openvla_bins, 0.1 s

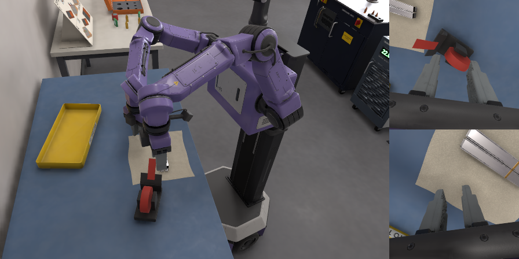R -210 16 1108, -5 73 68, 81 43 -40, 26. L -102 86 834, -4 73 68, 33 65 -68, 42. Base. Camera 844, 5 -73 -68

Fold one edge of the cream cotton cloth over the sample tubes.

118 124 131 126 148 147 70 111 126 141 128 131 130 79 128 128 128
